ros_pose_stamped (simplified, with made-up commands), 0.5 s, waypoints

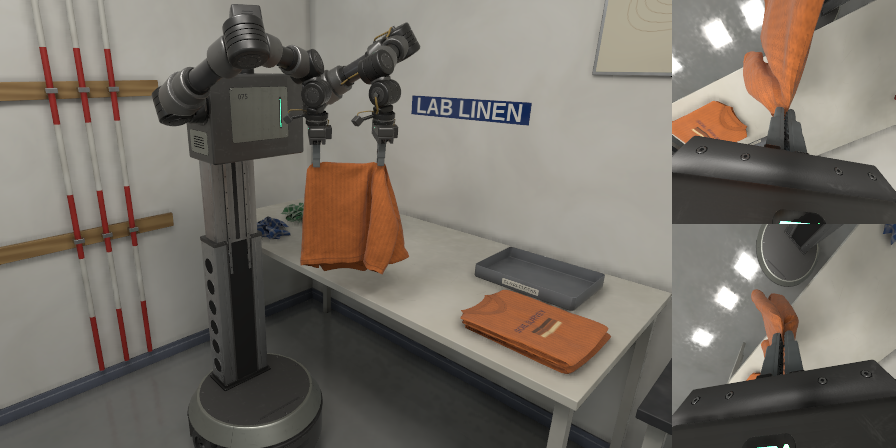R 353 51 457, -12 8 -99, -80 58 14, 4. L 470 212 458, -11 8 -99, -80 58 14, 3. Base. Camera 1438 -841 736, -70 63 -32, 67 75 1
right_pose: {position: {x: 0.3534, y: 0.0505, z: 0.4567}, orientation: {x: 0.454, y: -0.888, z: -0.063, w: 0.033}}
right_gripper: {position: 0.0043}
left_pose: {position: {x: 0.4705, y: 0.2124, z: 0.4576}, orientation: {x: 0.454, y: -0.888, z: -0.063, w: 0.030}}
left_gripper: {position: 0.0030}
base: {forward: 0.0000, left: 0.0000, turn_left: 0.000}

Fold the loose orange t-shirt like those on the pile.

right_pose: {position: {x: 0.3519, y: 0.0525, z: 0.4573}, orientation: {x: 0.452, y: -0.889, z: -0.063, w: 0.033}}
right_gripper: {position: 0.0000}
left_pose: {position: {x: 0.4689, y: 0.2146, z: 0.4579}, orientation: {x: 0.454, y: -0.888, z: -0.063, w: 0.032}}
left_gripper: {position: 0.0015}
base: {forward: -0.0054, left: -0.0006, turn_left: 0.216}
